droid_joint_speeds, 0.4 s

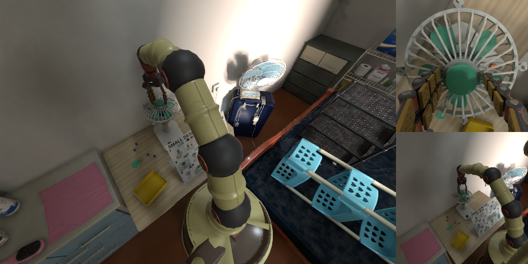R joints 10 27 19 67 0 66 43, 715 -116 325, 0 0 -100, -80 -60 0, 66. Torso joints 244. Base. Camera 36 144 966, 44 -37 -82, -64 -77 0

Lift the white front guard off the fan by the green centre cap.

[0.00, 0.00, 0.01, 0.01, 0.00, -0.02, 0.00, 0.71, 0.000, 0.000, 0.000, 0.000]
